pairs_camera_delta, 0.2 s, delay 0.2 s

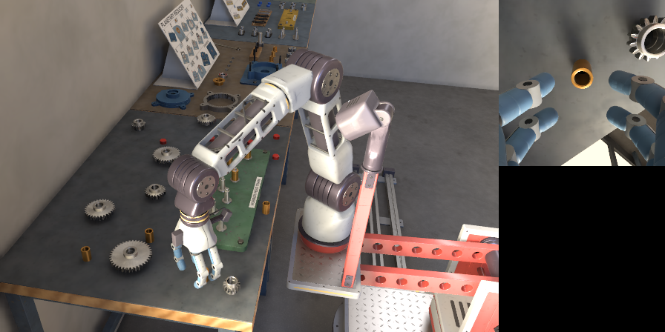R -118 233 1056, -3 83 55, 62 45 -64, 47, tips 18 -31 147, 18 32 147, -18 32 146, -18 -32 146. Base. Camera 826, 3 -83 -55

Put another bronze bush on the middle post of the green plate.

position x=+0 y=+15 z=+10 rotation rx=-0.1 ry=+0.0 rz=+0.0 grip=-33 thumb thumb_x=+0 thumb_y=+17 thumb_z=+0 index index_x=+0 index_y=-18 index_z=+0 middle middle_x=+0 middle_y=-18 middle_z=+0 ring ring_x=+0 ring_y=+18 ring_z=+0 | base forward=+0 left=+0 turn_left=+0.0
